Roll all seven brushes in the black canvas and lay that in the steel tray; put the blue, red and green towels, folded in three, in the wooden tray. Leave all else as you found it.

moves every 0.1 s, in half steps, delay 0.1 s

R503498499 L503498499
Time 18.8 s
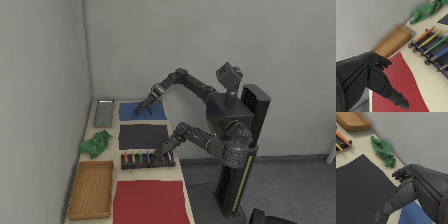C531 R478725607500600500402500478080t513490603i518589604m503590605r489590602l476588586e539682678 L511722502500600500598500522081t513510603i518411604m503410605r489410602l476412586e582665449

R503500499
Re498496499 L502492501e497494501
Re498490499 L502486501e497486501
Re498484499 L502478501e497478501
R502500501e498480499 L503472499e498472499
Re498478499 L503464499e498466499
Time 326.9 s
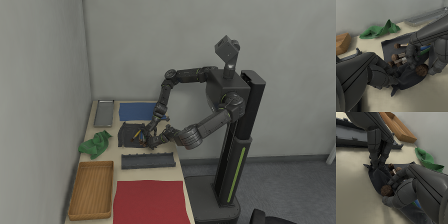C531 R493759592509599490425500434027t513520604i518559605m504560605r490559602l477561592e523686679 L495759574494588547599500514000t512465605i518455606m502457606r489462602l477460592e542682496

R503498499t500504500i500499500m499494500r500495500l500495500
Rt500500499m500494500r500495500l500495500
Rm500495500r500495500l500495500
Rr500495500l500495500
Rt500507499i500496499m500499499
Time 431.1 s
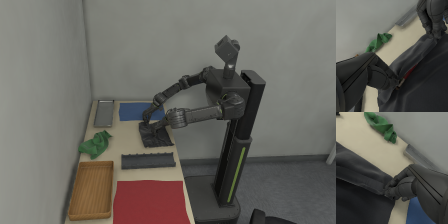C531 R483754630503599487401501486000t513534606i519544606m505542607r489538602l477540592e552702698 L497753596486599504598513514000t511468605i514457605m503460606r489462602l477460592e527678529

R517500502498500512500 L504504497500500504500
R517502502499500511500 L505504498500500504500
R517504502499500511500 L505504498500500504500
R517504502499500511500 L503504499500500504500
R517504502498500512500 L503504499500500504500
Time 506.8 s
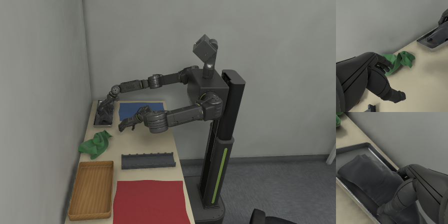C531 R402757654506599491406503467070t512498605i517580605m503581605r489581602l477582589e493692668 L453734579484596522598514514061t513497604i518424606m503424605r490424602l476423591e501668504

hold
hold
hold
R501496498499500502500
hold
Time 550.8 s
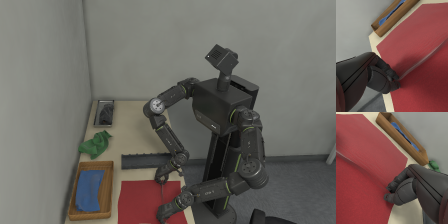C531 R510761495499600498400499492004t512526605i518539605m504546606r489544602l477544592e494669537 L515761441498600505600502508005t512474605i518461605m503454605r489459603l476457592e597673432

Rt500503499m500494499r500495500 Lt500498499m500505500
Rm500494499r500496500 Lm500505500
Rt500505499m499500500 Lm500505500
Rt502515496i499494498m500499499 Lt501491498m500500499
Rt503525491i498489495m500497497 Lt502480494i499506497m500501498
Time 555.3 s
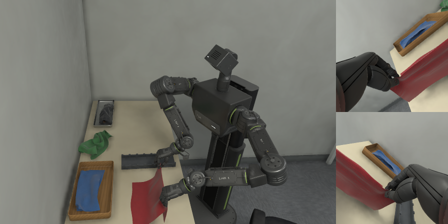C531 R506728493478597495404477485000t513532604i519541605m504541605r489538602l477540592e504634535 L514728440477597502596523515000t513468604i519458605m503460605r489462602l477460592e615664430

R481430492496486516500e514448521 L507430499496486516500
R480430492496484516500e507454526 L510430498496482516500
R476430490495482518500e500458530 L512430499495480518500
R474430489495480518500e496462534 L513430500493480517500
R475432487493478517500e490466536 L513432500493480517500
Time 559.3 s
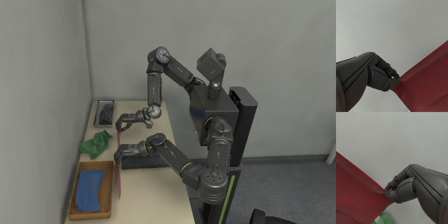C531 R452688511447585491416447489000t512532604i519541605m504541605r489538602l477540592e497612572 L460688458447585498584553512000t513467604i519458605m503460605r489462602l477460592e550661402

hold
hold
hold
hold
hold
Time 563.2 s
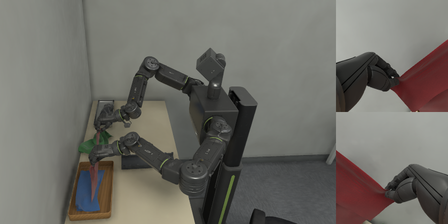C531 R426688507453588492413453488000t512532604i519541605m504541605r489538602l477540592e485631582 L433688454453588499587547512000t513467604i519458605m503460605r489462602l477460592e533659409

R439512495499498497500 L442512494499500497500
R443514497499500497500 L446514494500500496500
R447514497499500497500 L447514493
R450514496499500497500 L449516494501500498500
R450516496 L451516495501500498500
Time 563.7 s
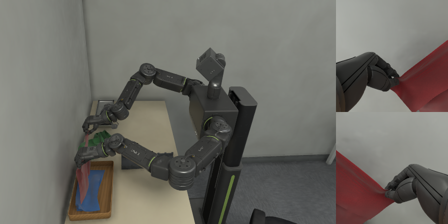C531 R413692505456590492411456488000t512532604i519541605m504541605r489538602l477540592e482640579 L420691452456590499589544512000t513467604i519458605m503460605r489462602l477460592e524659414

R454518496499500497500 L455518495
R460520499 L462520496499500497500
R473522499 L476524499
R487524502500500500500 L489524499
R496522503 L499524502e492506507
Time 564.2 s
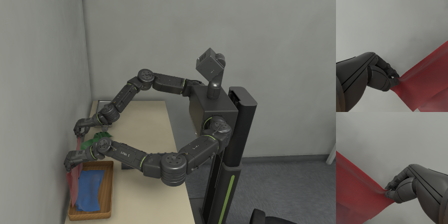C531 R403696504459591492410458488000t512532604i519541605m504541605r489538602l477540592e480646574 L410696451458591500590542512000t513467604i519458605m503460605r489462602l477460592e518661420

R503524504 L504524502
R507524504 L508524502
R512526504500500500500e497524505 L512526502501498498500
R516528504501500498500e497522505 L516528504
R520528506e496524507 L520528504499500497500
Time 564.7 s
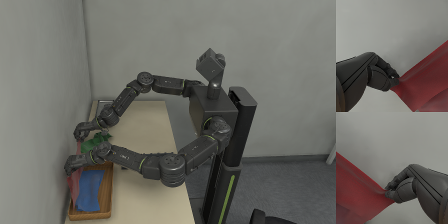C531 R403702504459591492410458488000t512532604i519541605m504541605r489538602l477540592e480650574 L410702451458591500590542512000t513467604i519458605m503460605r489462602l477460592e518663420

R526528507499500497500e497518510 L525530504
R530530507499500497500e499512511 L531530505499500497500
R535532507 L535530507
R537532508501500498500 L537532506
R538532509 L537532506501500498500
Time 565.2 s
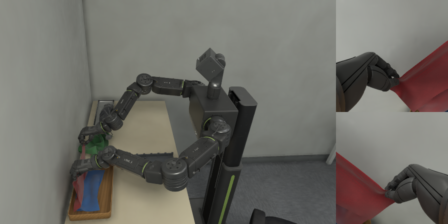C531 R408709505460591492409459488000t512532604i519541605m504541605r489538602l477540592e479653576 L416709452459591499590541513000t513467604i519458605m503460605r489462602l477460592e520666418

R538532509 L537532506
R537534508 L537532506
R537534508499500497500 L537532506499500497500
R537532506 L537532506
R539532507e498532512 L537532506
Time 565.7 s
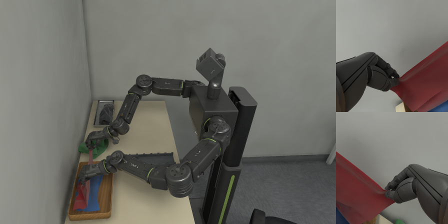C531 R416717506461592493409460487000t512532604i519541605m504541605r489538602l477540592e479656579 L424717453460592500591540513000t513467604i519458605m503460605r489462602l477460592e525670415

R538532509501500498500e498534512 L537532506
R537532508 L537534506501502498500
R537534508501500498500 L537534506
R537532508 L537532506
R535532507501500498500 L535528507499500497500
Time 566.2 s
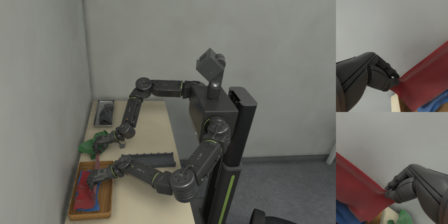C531 R424724507462592493409461487000t512532604i519541605m504541605r489538602l477540592e479662581 L432724454461592500591539513000t513467604i519458605m503460605r489462602l477460592e529674412

R530526507 L531526505
R520516506 L520516504e503502499
R512508504
L504500502
hold
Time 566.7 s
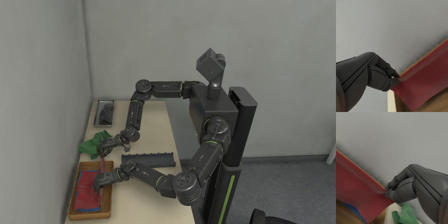C531 R430729508463593493408462487000t512532604i519541605m504541605r489538602l477540592e479665582 L437729455462593500592538512000t513467604i519458605m503460605r489462602l477460592e531675411

hold
hold
R488500501 L491500500
R476504499 L479504498
R468508497 L467508494
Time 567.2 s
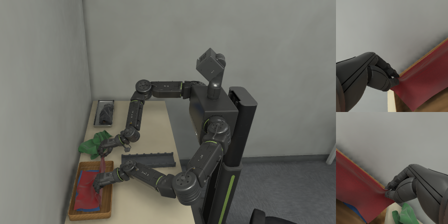C531 R429730508463593493408462487000t512532604i519541605m504541605r489538602l477540592e479665582 L437730455462593500592537512000t513467604i519458605m503460605r489462602l477460592e531675412

R464512495e500508478 L463512492
R464516495 L464516495
R466518496500500500500 L467518494
R470524498 L470522498500500500500
R471526499499500497500 L471524496
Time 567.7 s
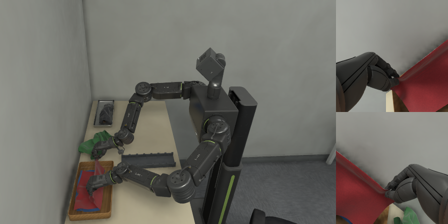C531 R421733506463593493408462487000t512532604i519541605m504541605r489538602l477540592e479668578 L429733453463593500592537512000t513467604i519458605m503460605r489462602l477460592e526677415

R473528499 L471526499
R473528499 L474528498500500500500
R476530499 L477528497
R478530500 L479528498499500497500
R480528499501500498500 L480528499
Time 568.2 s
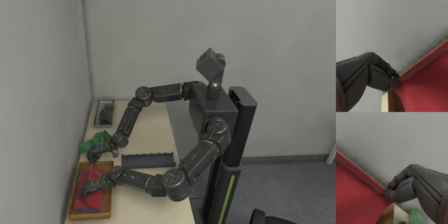C531 R415739505464593493408464488000t512532604i519541605m504541605r489538602l477540592e480673574 L422739452463593501592537512000t513467604i519458605m503460605r489462602l477460592e522680420

R482528500 L482528500
R484528501 L485528499e482512522
R487528500e509520475 L487526500500500500500
R488526501 L488524498
R488526501498500499500 L489524499501500498500
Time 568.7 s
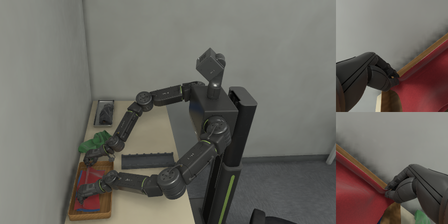C531 R410746505465594494407465487000t512532604i519541605m504541605r489538602l477540592e481678569 L418746452464593500593535512000t513467604i519458605m503460605r489462602l477460592e518683424

R488526501 L489524499
R490522502 L490522502
R495514502 L493514501
L499506502
L502500501
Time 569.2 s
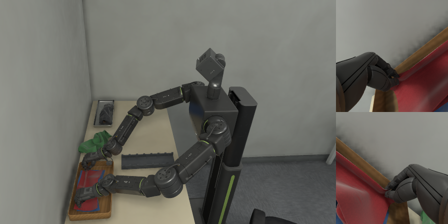C531 R408752504466594493407465488000t512532604i519541605m504541605r489538602l477540592e483682565 L415752451465594501593534513000t513467604i519458605m503460605r489462602l477460592e516686428

hold
hold
R498500504501500498500 L497498501
R495502502 L495500502
R493502501 L493502501
R493502501 L493502501
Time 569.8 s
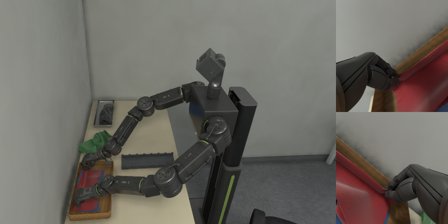C531 R407752504467594493407466487000t512532604i519541605m504541605r489538602l477540592e484683564 L414752451465594501593535513000t513467604i519458605m503460605r489462602l477460592e515687429

R492502503 L493502501
R492500503e510518489 L493500501
L496500500
hold
hold
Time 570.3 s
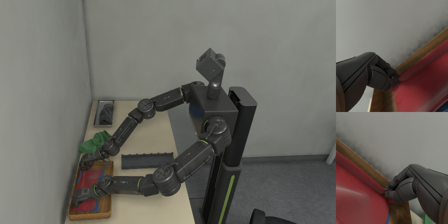C531 R405753504467594494407466488000t512532604i519541605m504541605r489538602l477540592e485685562 L412753451465594501593534513000t513467604i519458605m503460605r489462602l477460592e514687431

hold
L504496502i497515493
R505494503t502518492i498491496m500499498r500505501l499504500 L504494502499500497500t502483492i498508496m501501498r499495500l499496500
R507492504t501501498i500508501m500510500r499515502l498511501e501506507 L505490503t500500498i499494500m500490500r499488501l499488501
R507490504501500498500t500489500i500516500m500513500r500518500l499518500e501506507 L506488501t500511500i499484501m500483500r500482500l500482500
R508486506500500496500t500486501i499518501m500515501r500512499l500514500 L508484502499500497500t500514501i499484499m500485500r500488500l501483500
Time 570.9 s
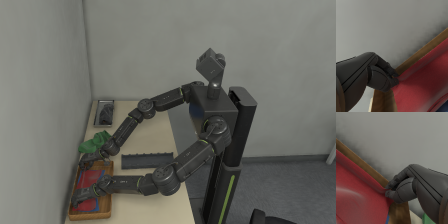C531 R405752504467594494407466487000t513533603i519545606m504547604r489548604l475547593e485685563 L412752451466594501593533513000t513467603i518455605m503454605r488454603l475453593e513686431

R510480503i499513499r501508499l501507499 L508480502500500496500i499488499r501492499l501491499
R510472503500500496500t500495500i499505499l501505499 L509474505i500496500r501495500l501496499
R510468503500500496500t500499500i499500499m500501500 L509470505500500496500t500502500
R512464504501500494500i500499500 L512466504501500494500i500501500r500498500
R514462503501500494500 L514462503502500492500
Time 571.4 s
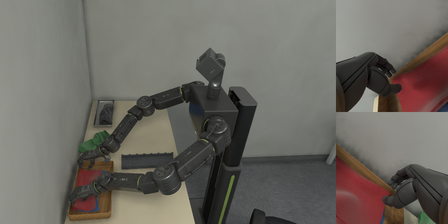C531 R407747504470595494406469487026t513520604i517559605m504559605r490559602l477561592e483683567 L414747451469595501594531513027t513480604i518441606m503441605r490442602l477440592e514682428

R522460505500500491500 L522458505502500492500
R530458507501498489500 L532456508501500489500e509456478
R541454508502500488500 L541454508501500489500e514454473
R547454509502500488500 L547454509502500488500
R550454508502500488500e492462532 L550454508502500488500
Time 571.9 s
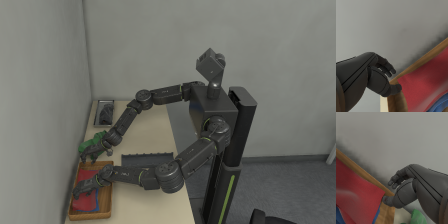C531 R413738505477597495404476487026t513520604i518559605m504559605r490559602l477561592e481677573 L420738452475597502596524513026t513480604i517442605m503441605r489441602l477440592e516674423

R550456508502500488500e494462529 L550454508501500485500
R545460508502500488500 L545460508500500487500
R537468508501500489500 L537468506501500489500
R524478506 L524480506
R512490504500500496500 L512488504
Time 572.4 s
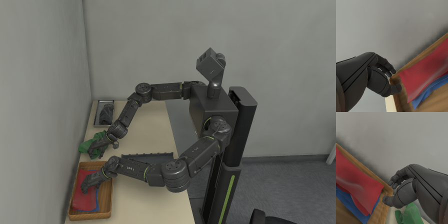C531 R422730506485599496402485487026t513520604i518559605m504559605r490559602l477561592e479669579 L430730453484599503598515514026t513480604i517442605m503441605r489441602l477440592e521666418

hold
hold
hold
R509500514t500497500i500503500m500503500r500503500l500503500 L502500513501502498500t500503500i500496500m500496500r500496500l500496500
R515502528499498497500t500491500i500509500m500508500r500509500l500508500 L503502524t500509500i500490500m500491500r500490500l500491500
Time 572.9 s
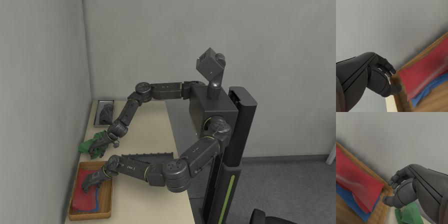C531 R423729506486599496402486487026t513520604i518559605m504559605r490559602l477561592e479668580 L430729453485599503598514514027t513480604i517442605m503441605r489441602l477439592e521665417

R523506546t500491500i500509500m500509500r500509500l500508500 L502504539499502497500l500491500
R527508560498496495500 L501506550499502497500
R533510567498496495500l500502500e506492566 L500506556499502497500
R535510570499496493500l500501500e509494568 L501506559499502497500e472504528
R536510569499498493500e514494568 L502506560500502496500e468500531
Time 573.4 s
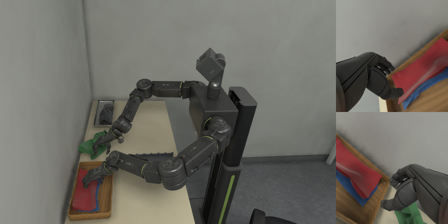C531 R428731517489599495402488484044t513511604i518568605m504568605r489568602l477570592e480668591 L430731463487599503599512512044t513489604i517432605m503432605r489431602l477430592e518666420

R535510570499498493500 L501506559502502496500
R534512568499498493500 L502508557502504496500
R534510565499496493500 L501508555
R528508553 L503506547499502497500
R522506541498498495500 L503504533
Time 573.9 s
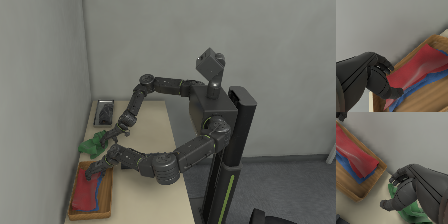C531 R436734532494600494402493482045t513511604i518568605m504568605r489568602l477570592e483667607 L430733475490599504599510510045t513489604i517432605m503432605r489431602l477430592e512667426

R513502523 L503500520
hold
L501498503
hold
hold
